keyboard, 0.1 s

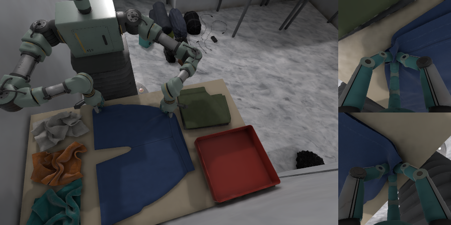R -367 880 459, 1 100 0, -27 1 96, 6, tips 0 -18 144, 9 0 146, -5 -2 146. L 37 880 433, -1 100 0, 27 0 -96, 5, tips 0 11 146, 9 -5 146, -10 -6 146. Base. Camera 897, 4 90 44, 100 -5 0

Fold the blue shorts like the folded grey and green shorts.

R> d1 r8 s1 z19 L> r2 w1 z21
